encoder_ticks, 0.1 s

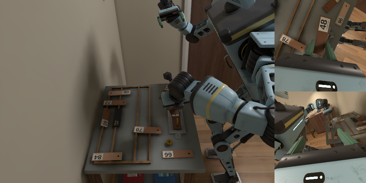R joints 54 40 9 121 -49 88 -26, 370 -215 271, -14 98 -15, 98 11 -19, 110. L joints 123 82 -93 127 -74 67 -36, 404 287 105, 10 -45 -89, -98 -22 0, 35. Torso joints 359. Base. Camera 467 990 754, 9 -78 -62, -100 -5 -9
2664,2508,2153,3428,1486,3053,1748,110,3449,2985,990,3498,1207,2806,1641,35,359,0,0,2048

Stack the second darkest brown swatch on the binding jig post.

2664,2508,2153,3428,1486,3053,1748,110,3439,2994,997,3478,1250,2839,1520,25,359,0,0,2048
